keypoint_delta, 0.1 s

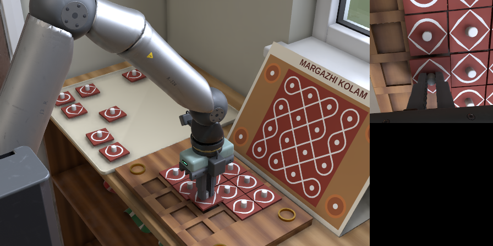R 43 793 901, 0 100 0, 82 0 57, 12. Camera 851, 0 56 83, 100 0 0

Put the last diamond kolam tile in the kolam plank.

R500511500510500507491500493
